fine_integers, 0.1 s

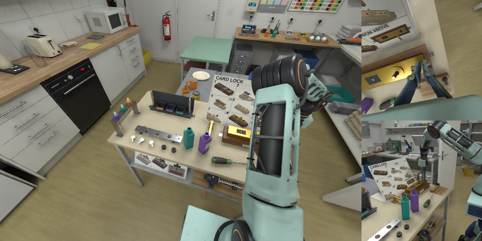R 556 -204 91, 0 0 -100, -8 -100 0, 7. Base. Camera -5 159 681, 65 20 -73, 30 -95 0
55632,-20425,9092,-31358,1205,-15,724,0,0,0

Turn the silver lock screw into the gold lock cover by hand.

55535,-20456,8892,-31386,1200,111,0,-3,1,-1
